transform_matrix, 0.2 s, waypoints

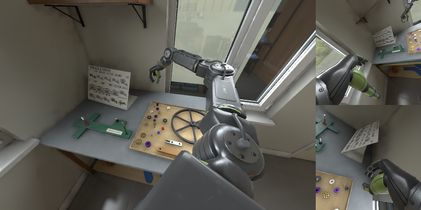R 541 -556 235, 0 -2 -100, 98 18 -1, 24, tips 15 27 124, 24 66 125, 7 66 125, -10 41 66, -22 39 60. L 202 267 501, 24 -10 -97, -86 43 -26, 96, tips 15 12 123, 21 -106 124, 4 -106 125, -13 -107 122, -28 -104 102. Base. Head -48 42. Camera 73 -68 615, 50 -55 -67, -74 -67 0
right matrix: -0.184 0.983 -0.004 0.541 0.983 0.184 -0.017 -0.556 -0.016 -0.007 -1.000 0.235; gripper: 0.024; thumb: 0.015 0.027 0.124; index: 0.024 0.066 0.125; middle: 0.007 0.066 0.125; ring: -0.010 0.041 0.066; little: -0.022 0.039 0.060
left matrix: -0.442 -0.865 0.239 0.202 -0.897 0.430 -0.104 0.267 -0.013 -0.260 -0.966 0.501; gripper: 0.096; thumb: 0.015 0.012 0.123; index: 0.021 -0.106 0.124; middle: 0.004 -0.106 0.125; ring: -0.013 -0.107 0.122; little: -0.028 -0.104 0.102
base: 0.000 0.000 0.000
head: -0.837 0.734

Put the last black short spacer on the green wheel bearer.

right matrix: -0.184 0.983 -0.006 0.541 0.983 0.184 -0.019 -0.555 -0.017 -0.009 -1.000 0.235; middle: 0.006 0.067 0.125; little: -0.021 0.039 0.060
left matrix: -0.443 -0.865 0.238 0.203 -0.897 0.430 -0.106 0.268 -0.011 -0.260 -0.966 0.501
base: -0.009 -0.011 0.000
